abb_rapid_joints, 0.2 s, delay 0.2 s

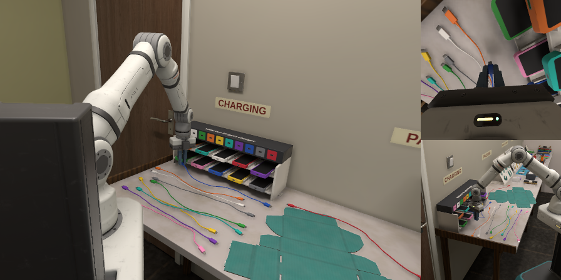R joints 31 49 90 0 41 -45, 573 -306 72, 0 0 -100, 24 -97 0, 11. Torso joints 594. Base. Camera -480 -135 537, 91 -26 -31, -25 -97 7
MoveAbsJ [30.8,48.7,90.2,0.0,41.0,-44.8], vmax, fine, tool0;
g_MoveTo 10.7;
Set_torso [593.6];
Set_base [0.0,0.0,0.0];

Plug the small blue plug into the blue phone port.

MoveAbsJ [38.3,43.4,100.0,0.1,36.4,-13.1], vmax, fine, tool0;
g_MoveTo 5.8;
Set_base [0.1,0.0,0.0];
